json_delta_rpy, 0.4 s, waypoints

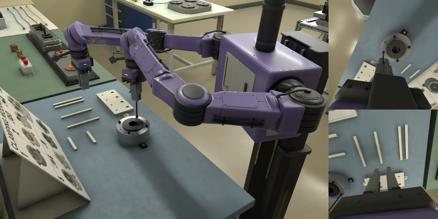R 630 -324 123, -1 -1 -100, 32 -95 0, 22. L 445 -147 143, 0 0 -100, 75 66 0, 4. Base. Camera 593 786 680, -22 -82 -53, -97 25 2

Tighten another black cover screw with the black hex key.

{"right": {"position": {"x": -0.3, "y": 0.5, "z": 0.1}}, "left": {"position": {"x": -0.2, "y": 0.3, "z": -0.1}, "rotation": {"roll": 0.0, "pitch": 0.0, "yaw": 36.3}, "grip": 0.00}}
